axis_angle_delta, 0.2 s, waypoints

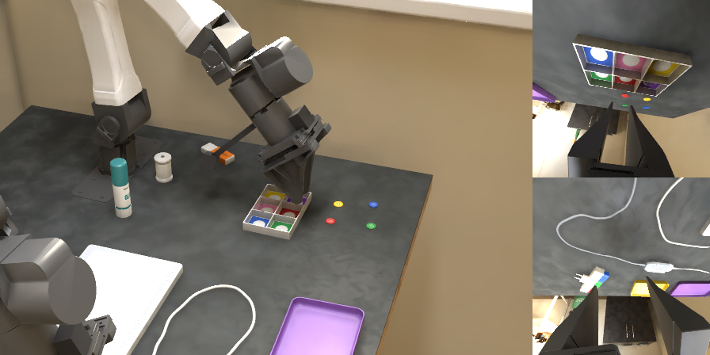R 341 -307 125, 37 8 -93, -32 95 -5, 75. L 389 278 49, 63 -1 -78, 0 100 -1, 26. Camera 763 -764 820, -31 77 -56, 93 38 0

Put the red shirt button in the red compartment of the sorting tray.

right position: 0.0 0.0 0.0
left position: 2.6 0.3 0.3; rotation: 0.04 1.00 0.01 5.7
